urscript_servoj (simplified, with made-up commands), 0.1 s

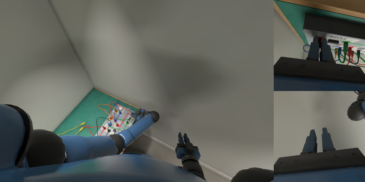R joints 0 -62 144 -1 -21 1, 283 -216 274, 87 0 -49, 0 100 0, 18. L joints -40 14 61 -43 -96 116, 452 99 57, 23 70 -67, -95 31 0, 10. Torso joints 824. Base. Camera 101 11 919, 57 9 -82, 16 -99 0
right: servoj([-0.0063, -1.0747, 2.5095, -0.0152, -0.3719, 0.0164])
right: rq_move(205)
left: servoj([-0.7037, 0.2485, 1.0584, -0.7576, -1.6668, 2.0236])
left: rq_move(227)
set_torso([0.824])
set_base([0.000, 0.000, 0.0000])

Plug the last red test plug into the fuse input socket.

right: servoj([-0.0062, -1.0755, 2.5089, -0.0153, -0.3701, 0.0164])
left: servoj([-0.7044, 0.2464, 1.0623, -0.7565, -1.6671, 2.0228])
left: rq_move(186)
set_base([0.000, 0.000, 0.0003])
